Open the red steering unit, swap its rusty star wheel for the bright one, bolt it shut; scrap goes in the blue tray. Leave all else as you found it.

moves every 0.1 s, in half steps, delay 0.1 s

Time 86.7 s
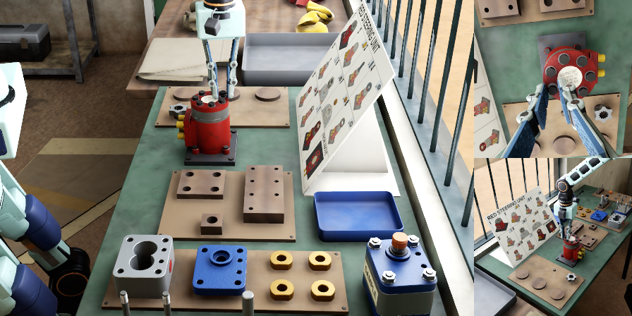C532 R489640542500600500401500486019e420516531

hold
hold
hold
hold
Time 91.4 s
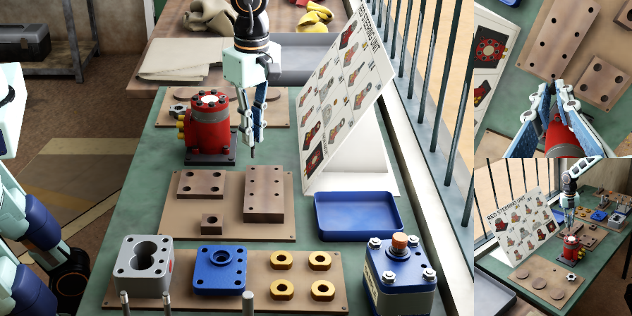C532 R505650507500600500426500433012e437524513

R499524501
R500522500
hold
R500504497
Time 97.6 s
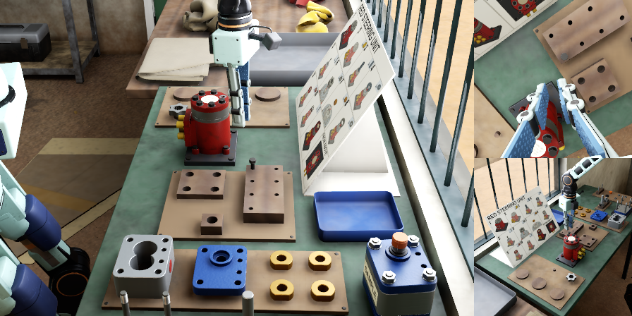C532 R497639522503600498484499401018e425514514

R472472559502420504500
R473490555500428503500
R481508540501448501500
R489522523501470501500
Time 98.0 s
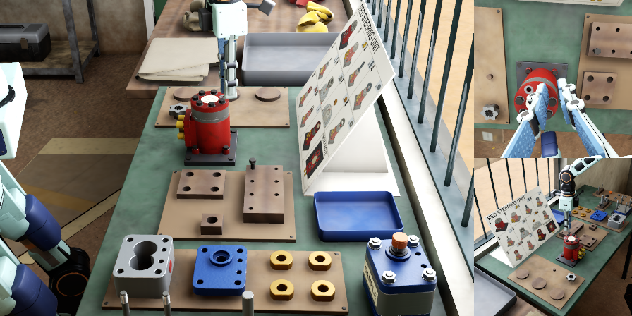C532 R492634534500600500539500408018e423512514

R496528510
R500526503500498500500
R500518500
R499506499500500500500
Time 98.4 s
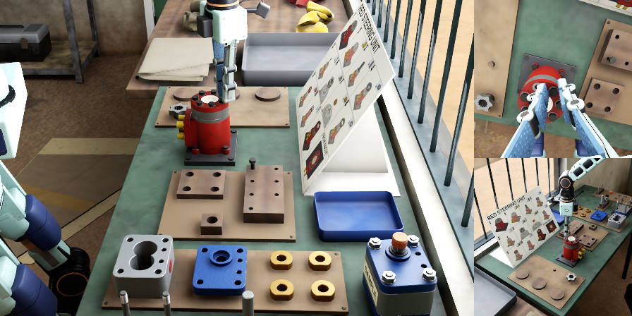C532 R491640536500600500547500412018e425514514

hold
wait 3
R501498501
hold
hold
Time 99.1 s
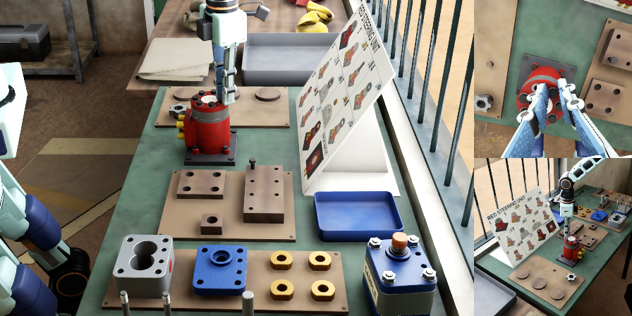C532 R491640536500600500547500412018e425514514

hold
R497500500500500500490
R496500502500492500500
R496500504500454500500
R496500504500414500500
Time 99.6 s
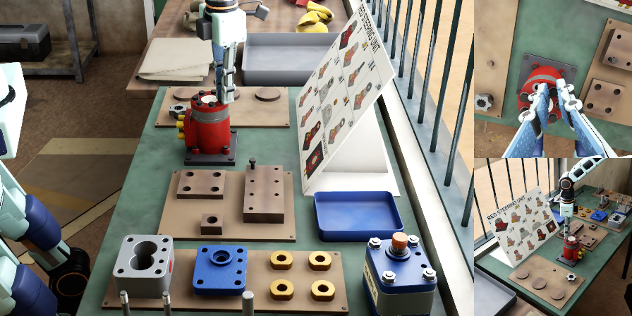C532 R490640537500600500553500415013e425514513

R494500503500396500500
R494500503500390500495
R493500502500392500500
R494500500501400501500
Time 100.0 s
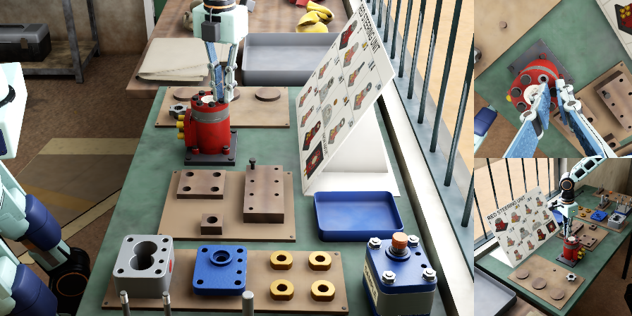C532 R489640538500600500597500477012e426514508

R496500499501440501500
R499500499500488500510
R503500500499546501507
R506500500500594500500
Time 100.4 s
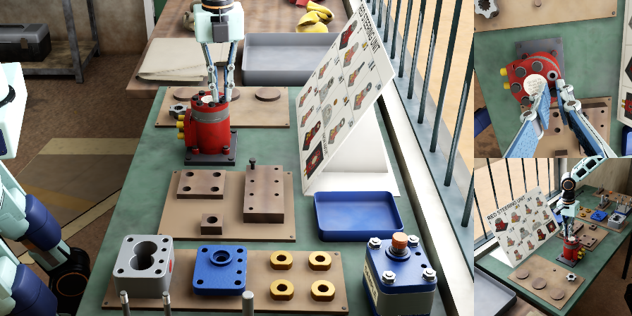C532 R488640537500600500600500508015e427514507

R506500500500616500500
R506500497500618500500
R506500497500620500500
R504500496500620500500
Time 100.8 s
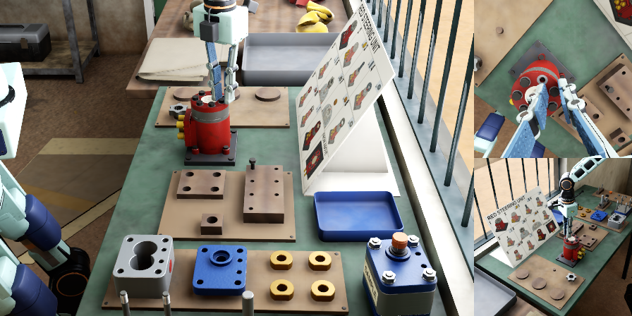C532 R490640537500600500564500423019e425514513

R503500494500620500500
R503500494500618500500
R500500494500616500500
R498500493500604500489
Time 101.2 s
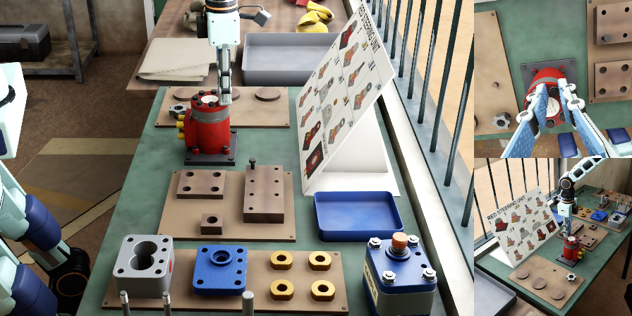C532 R490640536500600500490500401019e424514519

R499500499500518500500
R502500504500430500500
R502500507500388500500
R502500507500380500500
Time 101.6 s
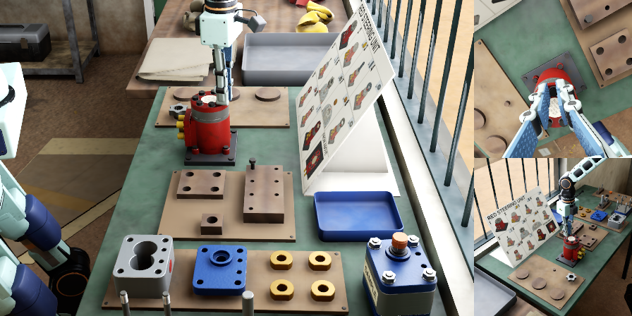C532 R490640536500600500496500400012e424514517

R499500507500382500495
R497500506501380499500
R497500506501382499500
R496500504500382500500
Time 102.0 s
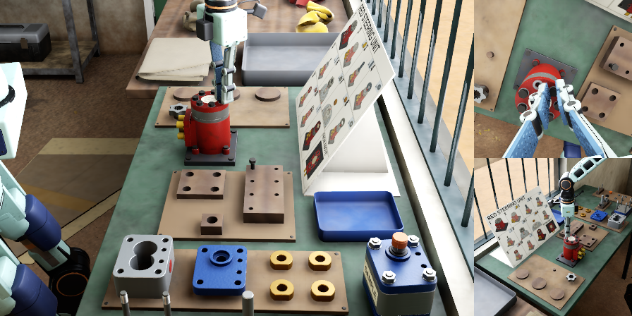C532 R490640537500600500582500443012e426514511

R494500503501380501500
R494500503501390501500
R496500502501430501500
R499500501500484500510
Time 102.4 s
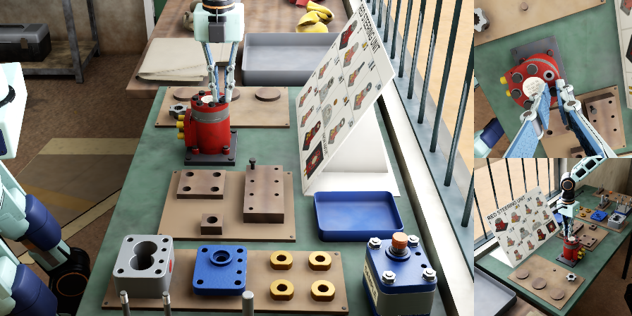C532 R489640537500600500599500513012e427514506

R501500501500546500507
R504500501500594500500
R507500498500616500500
R506500497500618500500
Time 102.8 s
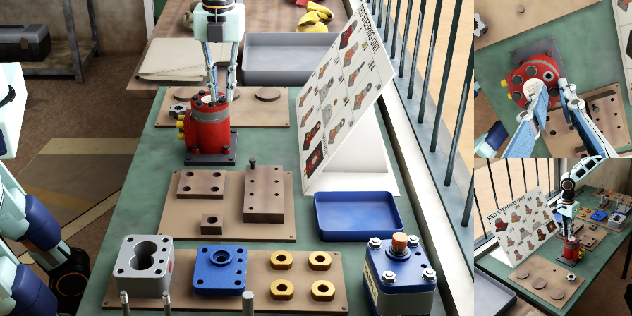C532 R489640537500600500590500457019e426514510

R504500496500618500500
R504500496500618500500
R503500494500618500500
R501500493500618500500
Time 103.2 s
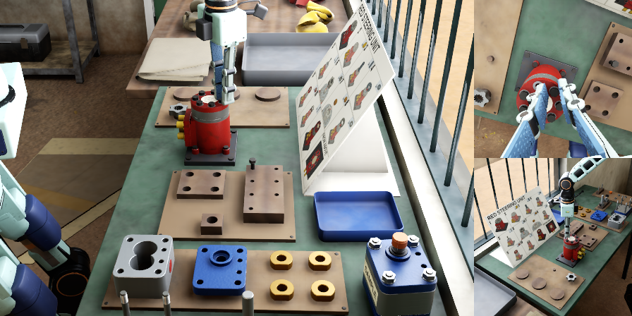C532 R490640536500600500534500406019e425514516

R500500494500616500500
R500500494500600500489
R499500499500518500500
R500500503500430500500
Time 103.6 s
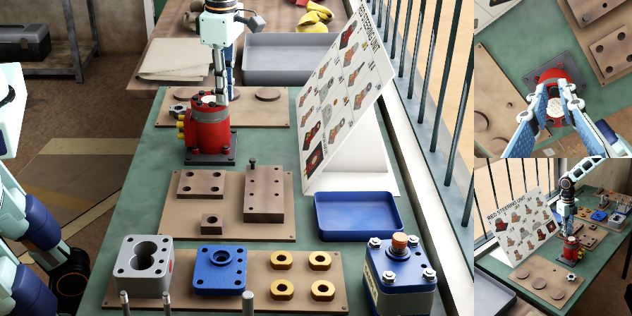C532 R490640535500600500460500408017e423514520

R502500507500388500500
R502500507500380500500
R499500507501382499495
R497500506501382499500
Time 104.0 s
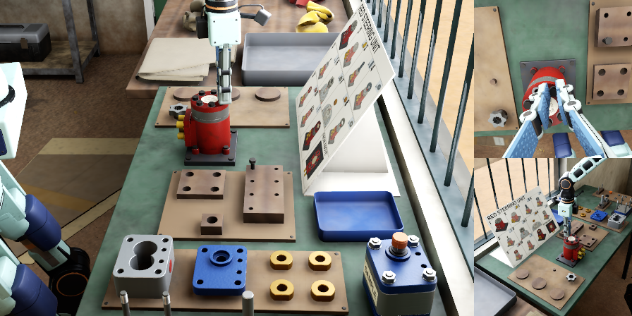C532 R490640536500600500539500408012e425514514

R497500506500380500500
R496500504501380501500
R494500503501382501500
R494500503501390501500
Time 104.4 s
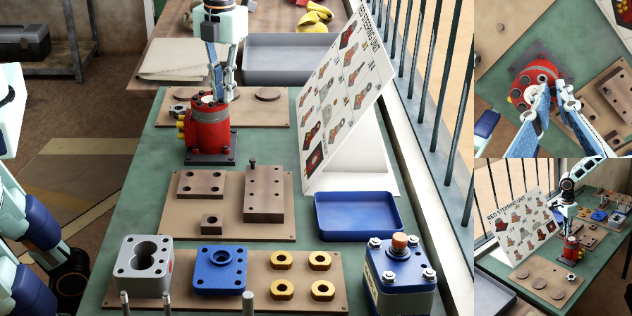C532 R489640537500600500596500473012e427514508

R496500502500430500500
hold
hold
hold
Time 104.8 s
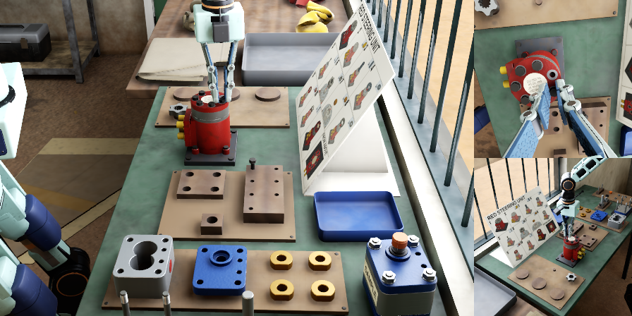C532 R489640537500600500599500515012e427514506

R501500501500550500510
R504500501501600501507
R506500500500616500500
R507500496500620500500
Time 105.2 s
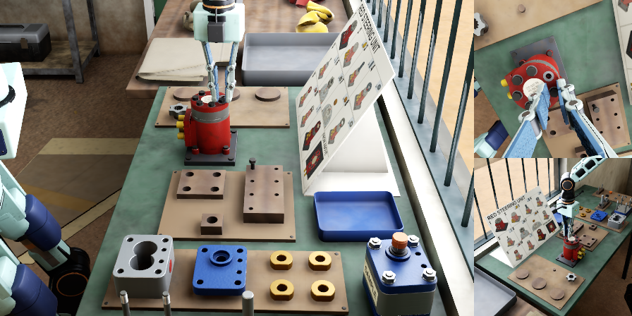C532 R489640537500600500591500458019e426514510

R506500497500620500500
R504500496500616500500
R503500494500620500500
R501500493500618500500
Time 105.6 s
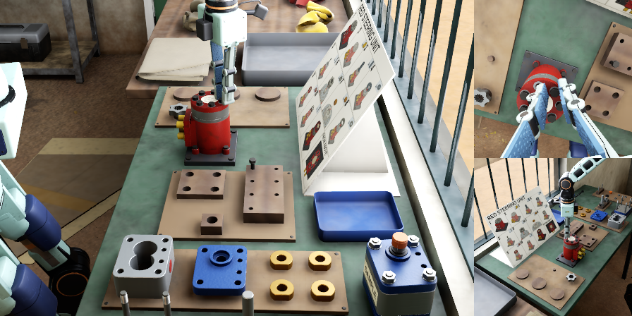C532 R490640536500600500524500403019e425514516

R501500493500620500500
R500500494500600500489
R499500499500518500500
R500500503500428500500
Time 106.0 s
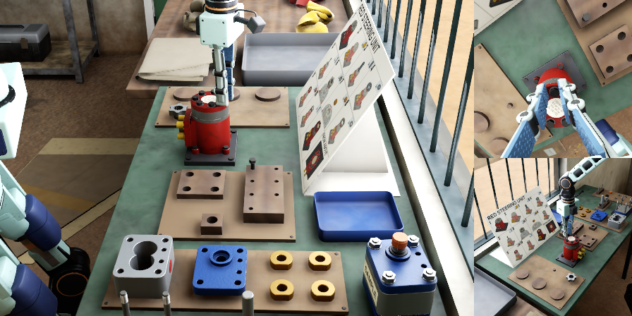C532 R490640535500600501460501408019e423514520

R502500504499390499500
R500500506499380499500
R499500507500382500500
R497500506500380500500
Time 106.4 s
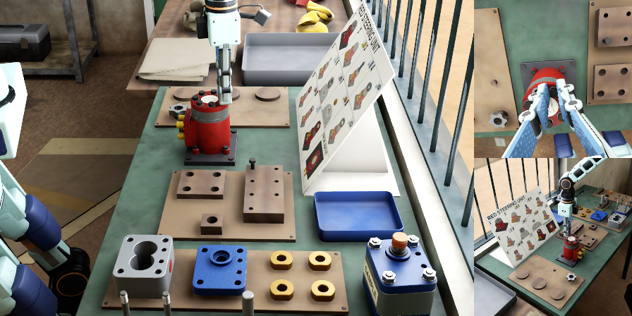C532 R490640537500600500550500413014e425514514

R496500504500384500500
R494500503501384501500
R494500503501382501500
R493500502500390500500
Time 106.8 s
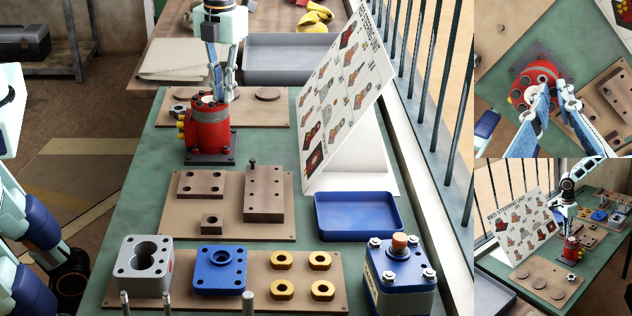C532 R489640537500600500596500473014e427514508

R496500502500430500500
R499500501501486501510
R503500500501546501505
R506500500500594500500
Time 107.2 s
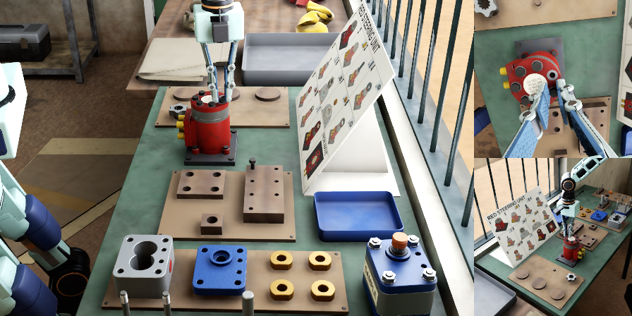C532 R489640537500600500600500499021e427514507

R506500500500616500500
R506500497500618500500
R505500494500618500500
R504500496500620500500
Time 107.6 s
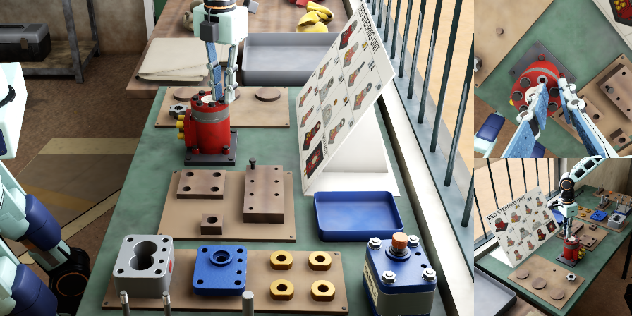C532 R490640537500600500571500430019e425514513

R503500494500618500500
R503500494500618500500
R500500494500618500500
R498500496500600500490
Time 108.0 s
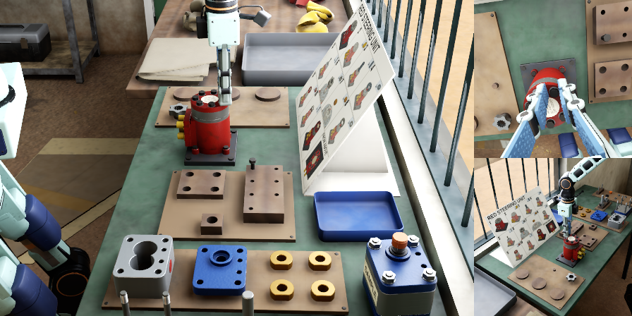C532 R491640536500600500490500401019e424514519

R499500499500518500500
R500500503500430500500
R502500507500388500500
R500500506500382500500
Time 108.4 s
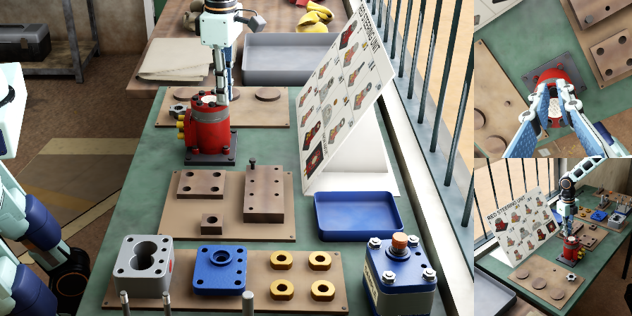C532 R490640536500600500506500400014e424514517

R499498507500380500500
R497498506500380500500
R496500504500382500500
R496500504500380500500
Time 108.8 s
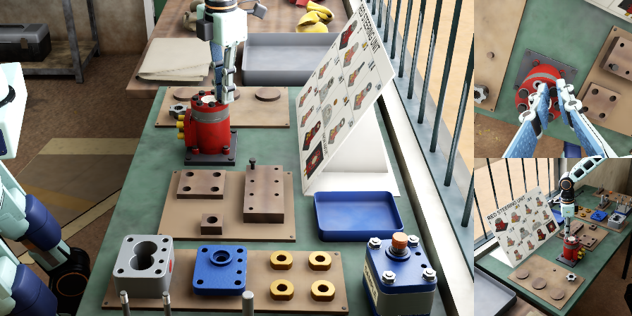C532 R490640537500600500576500435014e426514511

R494500503501384501500
R493500502501390501500
R496500502500434500500
R499500501500486500510
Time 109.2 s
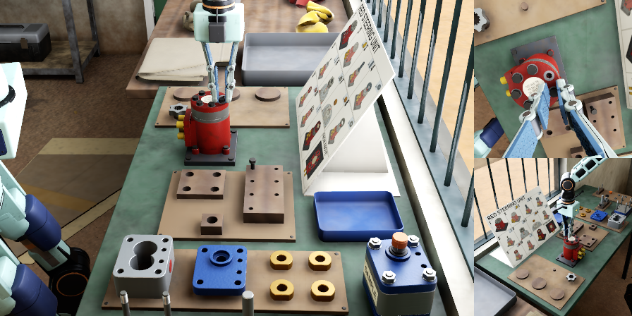C532 R489640537500600500599500513014e427514506

R501500501501546501505
R504500501501594501500
R506500497500614500500
R506500497500618500500
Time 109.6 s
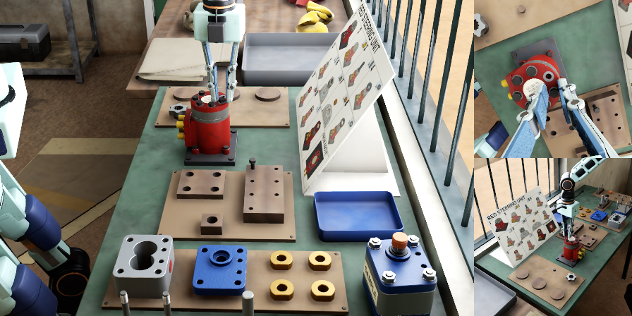C532 R489640537500600500591500458019e426514510

R506500497500620500500
R505500494500620500500
R504498493500620500500
R501498493500618500500
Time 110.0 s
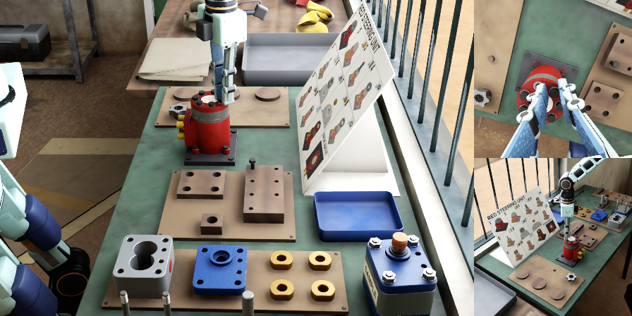C532 R490640536500600501533501406019e425514516

R500500494499616501500
R498502496499600501490
R500502500500520500500
R500500503500430500500
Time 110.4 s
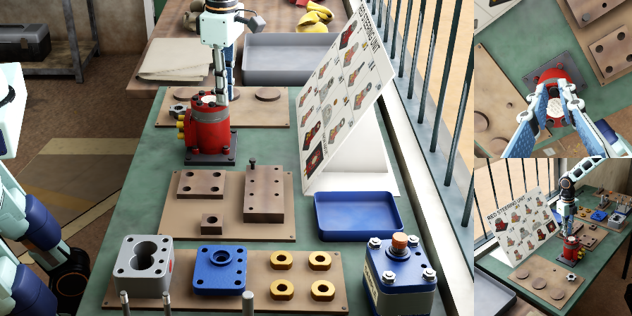C532 R490640535500600500461500408015e423514520

R502498507500390500500
R500498506501382499500
R499498507501380499500
R497498506500380500500
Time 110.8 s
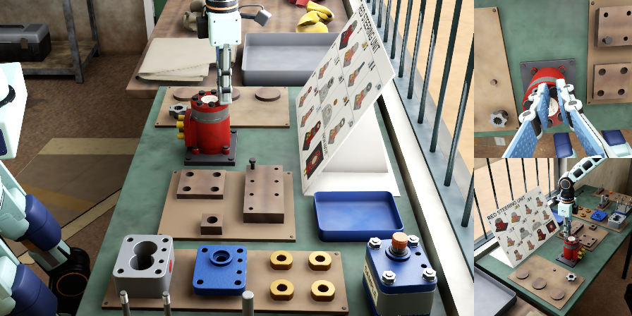C532 R490640536500600500539500408014e425514514

R496498504500382500500
R496500504500382500500
R494500503501382501500
R493500502501388501500
